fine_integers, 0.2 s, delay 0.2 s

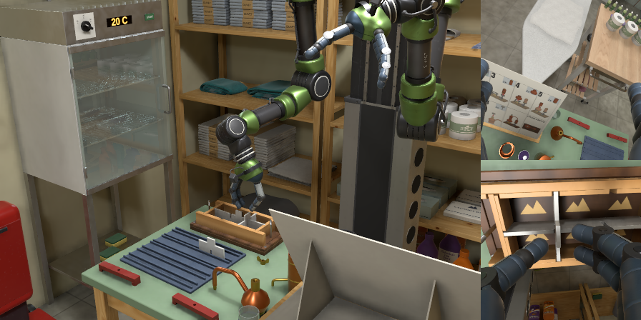R 330 -209 890, 2 -9 -100, 16 -98 9, 22, tips 0 -21 145, 12 19 147, -12 19 146. L 548 253 1410, 80 10 -59, 31 -91 28, 126, tips 0 75 145, 12 -74 147, -12 -74 147. Base. Camera 1467 817 1626, -69 -63 -36, -67 74 -2
32975,-20895,89042,30438,2451,259,2241,0,-2061,14542,1152,1852,14667,-1151,1928,14645,54784,25305,141014,26381,6283,13691,12610,0,7518,14543,1152,-7405,14655,-1151,-7405,14655,0,0,0

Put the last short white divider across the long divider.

39478,-20603,91341,27462,11068,4887,2571,0,-2221,14536,1152,2034,14668,-1151,2172,14635,54758,25320,141014,26385,6282,13689,12610,0,7520,14542,1152,-7410,14652,-1151,-7410,14652,-10,2,0
